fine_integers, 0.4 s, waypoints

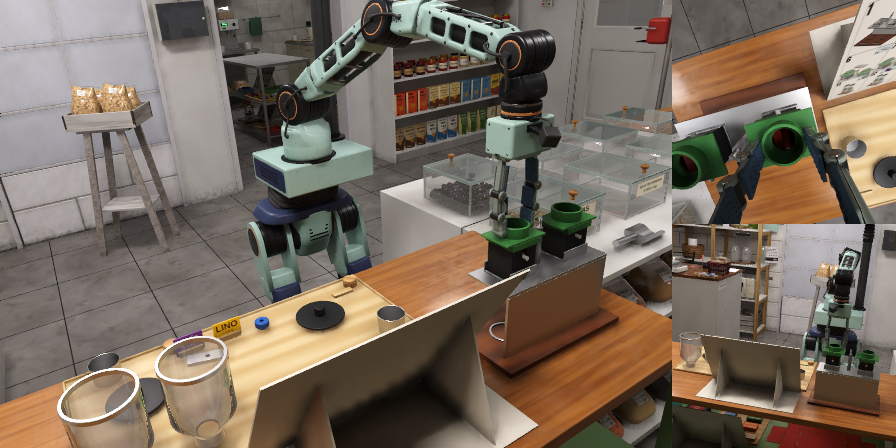R 684 61 259, 1 -1 -100, -3 -100 1, 53. Base. Camera 1256 -618 647, -80 45 -41, 52 85 -8
68390,6060,25883,31308,-532,132,5343,0,0,0

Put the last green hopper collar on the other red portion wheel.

68287,6191,25035,31318,-527,128,4426,1,6,1
